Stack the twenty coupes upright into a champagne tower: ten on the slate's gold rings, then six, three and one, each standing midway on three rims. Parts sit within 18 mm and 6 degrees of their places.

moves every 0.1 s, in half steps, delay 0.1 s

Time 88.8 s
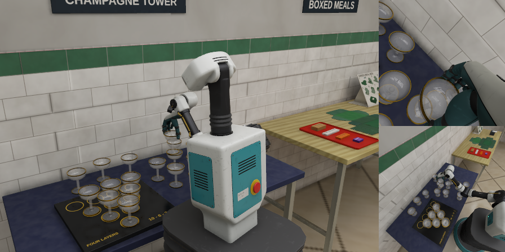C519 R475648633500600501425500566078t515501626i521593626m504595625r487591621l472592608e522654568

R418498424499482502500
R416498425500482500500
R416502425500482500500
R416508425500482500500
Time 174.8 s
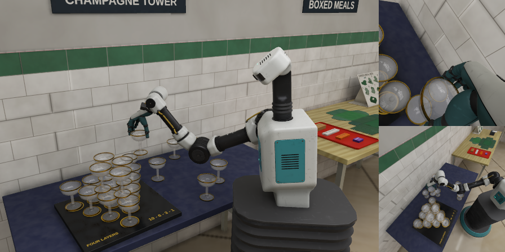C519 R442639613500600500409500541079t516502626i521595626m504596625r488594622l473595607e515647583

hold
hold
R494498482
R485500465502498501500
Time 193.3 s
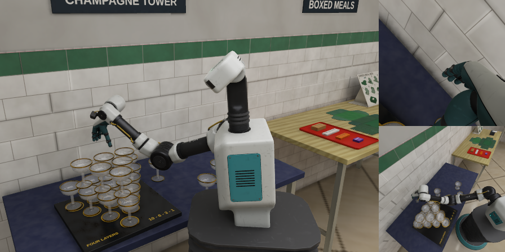C519 R401649609500600500421500561096t515487623i521606624m504606625r488607622l473601604e481646567

R537564569500478500500
R533558558500480500500
R528548548500484500500
R517526527
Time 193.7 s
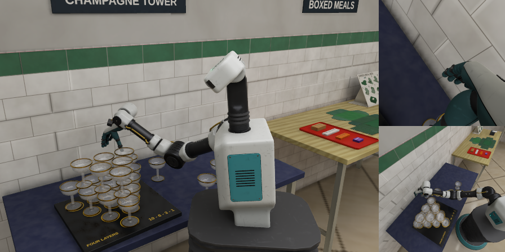C519 R408663624500600500412500548096t515487623i521606624m504606625r488607622l473601604e493650579

hold
R501496496502500501500
hold
R503496497
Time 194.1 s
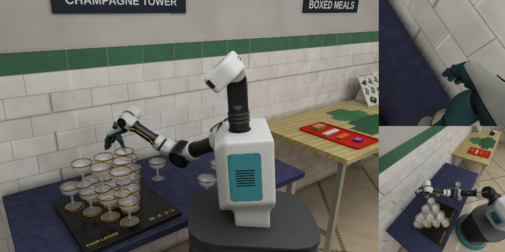C519 R409665626500600501411500546096t515487623i521606624m504606625r488607622l473601604e494650579

B495496500
B487489499
B482485499
R510494503499500502500 B483485499
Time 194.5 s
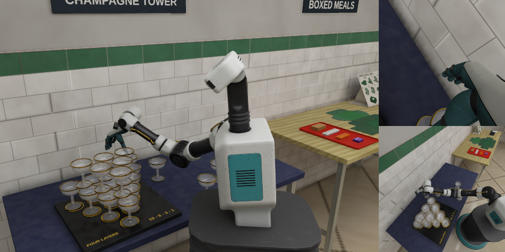C519 R412665628500600501411500546096t515487623i521606624m504606625r488607622l473601604e500650583

B490491500
hold
hold
hold
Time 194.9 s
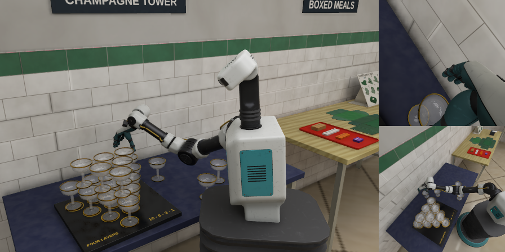C519 R418665632500600500411500546096t515487623i521606624m504606625r488607622l473601604e502650585

hold
hold
hold
hold
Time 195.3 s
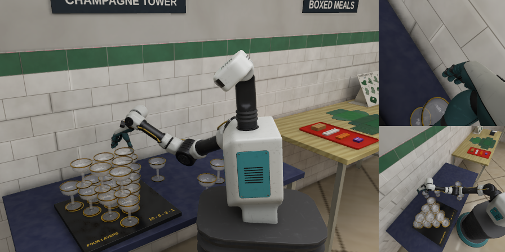C519 R417665631500600500411500546096t515487623i521606624m504606625r488607622l473601604e502650585

hold
R507506508500498500500
R513516518500496500500
R518520522500496500500
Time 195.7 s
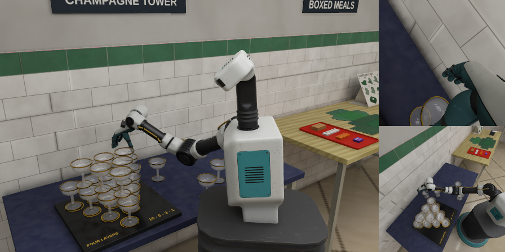C519 R418666633500600500411500545096t515487623i521606624m504606625r488607622l473601604e504650586

R515516520500496500500
R510510510
hold
hold
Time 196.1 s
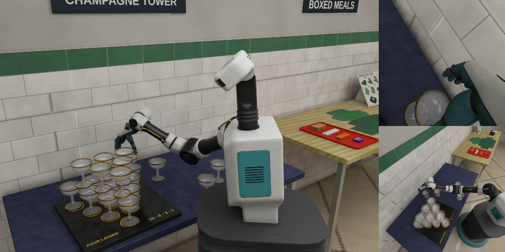C519 R420670636500600500410500543096t515487623i521606624m504606625r488607622l473601604e506650588

hold
R508510509502498501500
R513528518502496501500
R512540517500496500500
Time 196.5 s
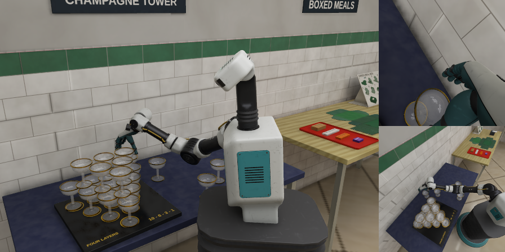C519 R421673638500600501409500542096t515487623i521606624m504606625r488607622l473601604e508651589

R507542508
R506536499
R504522495t500506502i500492502m500494500r500494500l499495503
R503508497t500512502i500490502m500488500r500488500
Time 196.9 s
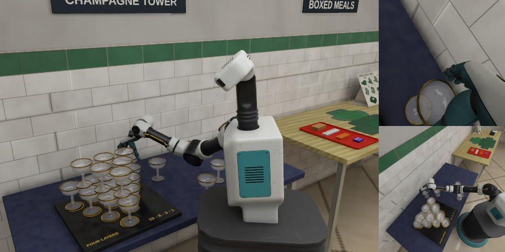C519 R422681639500600500409500541096t515488623i521605624m504605625r488606622l473600605e510653589

Ri500491501m500488500l500495503
R504500498t500505500i500495500m500495500r500491500l500497501
R501498498t500497500i500496500m500501500r500496500
R501496498t500505501m500498500r500496500l500498501
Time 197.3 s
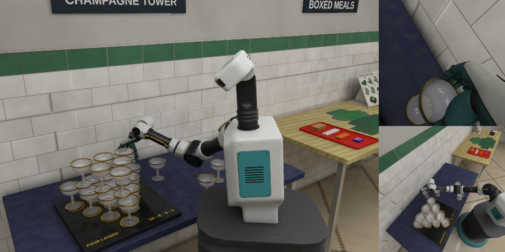C519 R422682640500600500409500541084t515496625i521595625m504596625r488593622l472593607e510653589

Rt501521501i500491501m500494500
Rt502537499i500484501m500490500
Rt501538498i499479501m500488500r500495500
R503494497t500536497i499478500m500486499r500494500l500499500
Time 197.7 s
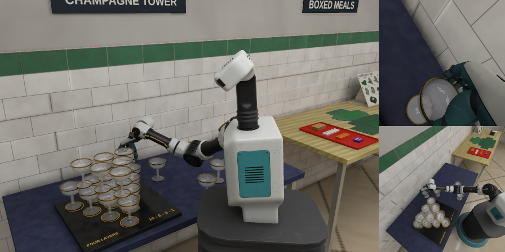C519 R422682640500600500409500541078t516502625i521594626m504596625r488593622l472592608e510653589

R503486497t500534497e500490500
R501474498m501486499r500494500e498478499
R501462498m501487499r501494500e495462496
R503454497t500534498i499481500m501488499e497454495
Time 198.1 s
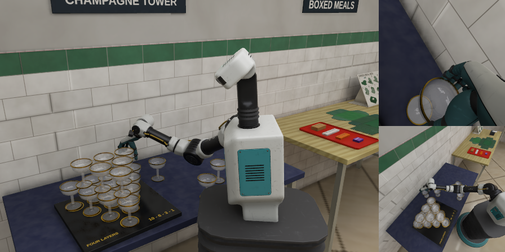C519 R422678640500600500409500541078t516501625i521593626m503595625r487591622l472591608e510650588

R503444497502500501500t500532498i499482500e497448495
R503444497t499530499i499483501m501489500e497446495
R503450497e495446493
R503454497t499529499i500484501m501490500e495446493
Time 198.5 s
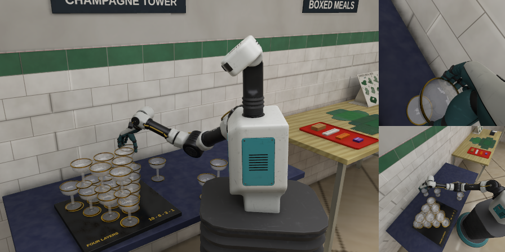C519 R422667639499600501409499541078t515500625i521593626m504595625r488591622l472591608e509639587

R501454498e495446493
R501452498e495446496
R503454497e495448496
R503454497t499530499i499483500m501489499e495448496
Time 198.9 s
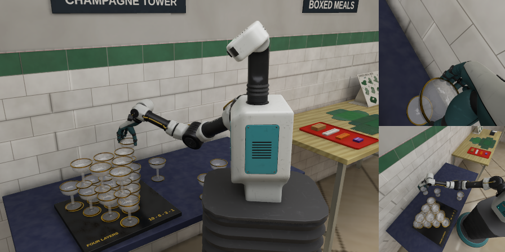C519 R422659640499600501409499541078t515500625i522593626m504595625r488591622l472591608e509630586

R501456496e495448496
R503454497e495446496
R503452497e497446497
R503452497500500500500e497446497
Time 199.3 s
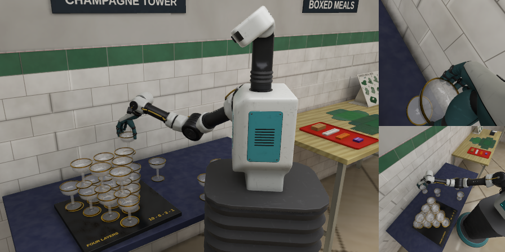C519 R422650640500600501409499541078t515500625i522592626m504595625r488591622l472591608e509620585

R503454497e496448499
R504458498e496450499
R503460497e497452497
R503468497t500529499i499484500e497454497
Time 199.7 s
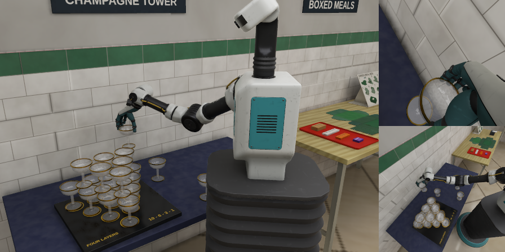C519 R422640640500600500409500541078t515500625i522592626m504595625r488591622l472591608e508607584

R503478497e498468499
hold
R503496497i499485501m500491500
Rt501528500i499486501
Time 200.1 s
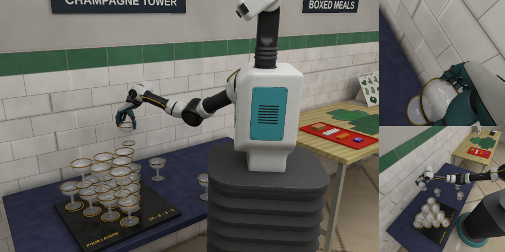C519 R422638639500600500409500541078t515500625i522592626m504594625r488591622l472591608e508603584

Rt501527500r500495500
hold
R502490494t500529499i499484500m501490499
R496482479500498500500
